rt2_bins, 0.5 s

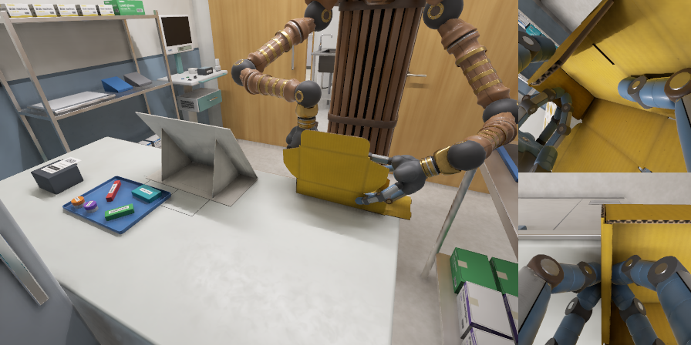R 646 -97 53, 0 0 -100, 71 71 0, 10, tips 0 -14 177, 16 3 176, 3 15 176, -12 -3 174. L 649 116 45, 3 -82 -57, -1 57 -82, 109, tips 0 32 179, 80 5 181, 0 -97 179, -81 -2 179. Base. Camera 1441 142 549, -76 -40 -52, -45 89 -4

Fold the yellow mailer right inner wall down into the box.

0 128 129 112 128 128 128 255 129 129 128 127 133 127 132 128 127 130 125 125 128 128 128 128 128 128 102 128 128 128 128 128 128 128 128 128 128 128 128 128 128 128
